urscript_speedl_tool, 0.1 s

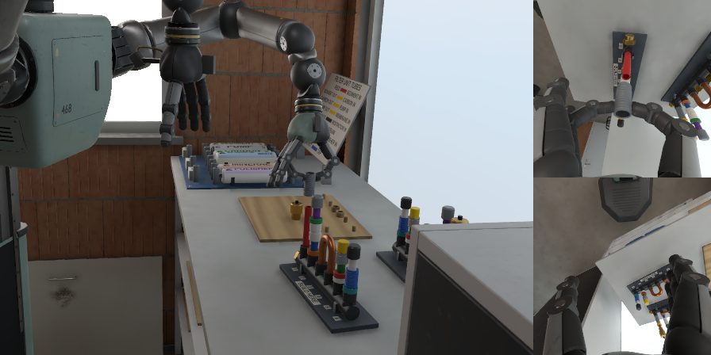R -140 212 1058, 0 100 0, 20 0 98, 126, tips 0 -75 145, 23 74 147, 0 74 147, -23 74 147. L 108 356 1269, 5 94 -35, 96 6 29, 17, tips 0 19 129, 23 -81 144, 0 -15 130, -23 -79 145. Base. Camera 573, 1 27 96, 100 -4 0

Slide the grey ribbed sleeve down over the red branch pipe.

speedl(in_tool([0.000, 0.000, 0.000, 0.00, 0.00, 0.00]), a=5) # right
rq_move(0) # right
set_thumb([0.000, 0.000, 0.000]) # right
set_index([0.000, 0.000, 0.000]) # right
set_middle([0.000, 0.000, 0.000]) # right
set_ring([0.000, 0.000, 0.000]) # right
speedl(in_tool([0.017, 0.004, 0.047, -0.05, 0.03, 0.06]), a=5) # left
rq_move(251) # left
set_thumb([0.000, 0.000, 0.000]) # left
set_index([0.000, 0.000, 0.000]) # left
set_middle([0.000, 0.000, 0.000]) # left
set_ring([0.000, 0.000, 0.000]) # left
set_base([0.000, 0.000, 0.00])
